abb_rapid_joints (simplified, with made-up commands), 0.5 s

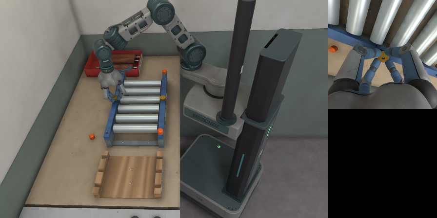R joints -1 -55 24 97 0 59 -47, 449 339 104, -1 -1 -100, -23 97 -1, 22, tips 0 -17 156, 21 0 157, 0 23 157, -19 0 157. Torso joints 587. Base. Camera -334 914 933, 45 -54 -71, -80 -60 -5
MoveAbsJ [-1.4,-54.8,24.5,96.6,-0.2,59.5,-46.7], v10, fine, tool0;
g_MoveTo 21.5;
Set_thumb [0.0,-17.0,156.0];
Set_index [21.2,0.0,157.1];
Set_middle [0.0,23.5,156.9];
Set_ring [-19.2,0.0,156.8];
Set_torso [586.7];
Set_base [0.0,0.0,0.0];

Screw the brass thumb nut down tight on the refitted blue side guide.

MoveAbsJ [-5.3,-50.0,23.0,98.7,-0.3,58.3,13.4], v40, fine, tool0;
g_MoveTo 6.5;
Set_thumb [0.0,1.6,145.0];
Set_index [-11.2,0.0,136.5];
Set_middle [0.0,-7.0,138.5];
Set_ring [11.7,0.0,136.4];
